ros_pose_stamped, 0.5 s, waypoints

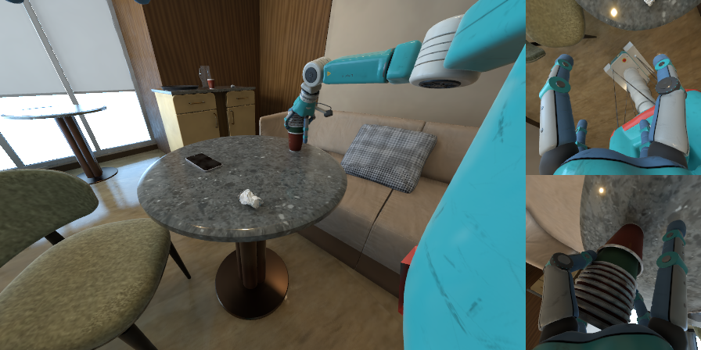R 538 -670 103, 43 -25 -87, 49 87 -2, 62, tips 0 -39 123, 86 0 117, 0 37 123, -87 0 116. L 349 -62 341, 0 0 -100, 0 -100 0, 126, tips 0 73 123, 73 0 123, 0 -73 123, -73 0 123. Camera 141 -65 278, 61 -62 -49, -72 -70 0
right_pose: {position: {x: 0.5375, y: -0.6699, z: 0.1034}, orientation: {x: 0.241, y: 0.936, z: -0.072, w: 0.247}}
right_gripper: {position: 0.0619}
right_thumb: {thumb_x: 0.0000, thumb_y: -0.0386, thumb_z: 0.1226}
right_index: {index_x: 0.0863, index_y: 0.0000, index_z: 0.1167}
right_middle: {middle_x: 0.0000, middle_y: 0.0367, middle_z: 0.1229}
right_ring: {ring_x: -0.0868, ring_y: 0.0000, ring_z: 0.1163}
left_pose: {position: {x: 0.3494, y: -0.0625, z: 0.3415}, orientation: {x: 1.000, y: 0.000, z: -0.001, w: 0.000}}
left_gripper: {position: 0.1261}
left_thumb: {thumb_x: 0.0000, thumb_y: 0.0727, thumb_z: 0.1231}
left_index: {index_x: 0.0728, index_y: 0.0000, index_z: 0.1231}
left_middle: {middle_x: 0.0000, middle_y: -0.0728, middle_z: 0.1231}
left_ring: {ring_x: -0.0728, ring_y: 0.0000, ring_z: 0.1231}

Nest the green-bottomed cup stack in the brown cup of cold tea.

right_pose: {position: {x: 0.5373, y: -0.6700, z: 0.0951}, orientation: {x: 0.241, y: 0.936, z: -0.072, w: 0.247}}
right_gripper: {position: 0.0472}
right_thumb: {thumb_x: 0.0000, thumb_y: -0.0337, thumb_z: 0.1217}
right_index: {index_x: 0.0858, index_y: 0.0000, index_z: 0.1170}
right_middle: {middle_x: 0.0000, middle_y: 0.0280, middle_z: 0.1212}
right_ring: {ring_x: -0.0858, ring_y: 0.0000, ring_z: 0.1169}
left_pose: {position: {x: 0.3492, y: -0.0624, z: 0.3416}, orientation: {x: 1.000, y: 0.000, z: 0.000, w: 0.000}}
